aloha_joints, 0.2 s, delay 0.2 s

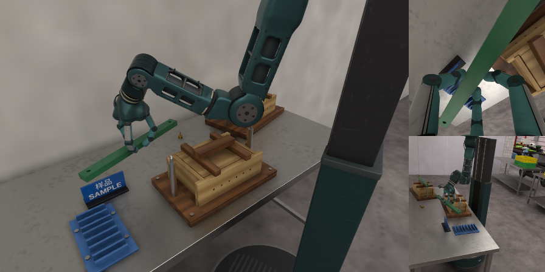R joints -35 8 111 -24 -86 -148, 421 185 168, 1 -1 -100, -100 4 -1, 35, tips 0 -32 153, 19 11 150, -19 11 150. Torso joints 798. Base. Camera -95 622 573, 46 -73 -51, -85 -53 -2
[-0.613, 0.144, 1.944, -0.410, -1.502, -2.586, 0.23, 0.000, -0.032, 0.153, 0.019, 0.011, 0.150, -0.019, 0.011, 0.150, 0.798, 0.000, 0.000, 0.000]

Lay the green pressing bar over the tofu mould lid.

[-0.821, 0.103, 2.192, -0.362, -1.677, -2.721, 0.13, 0.000, -0.017, 0.148, 0.011, 0.006, 0.146, -0.011, 0.006, 0.146, 0.798, 0.000, 0.000, 0.000]
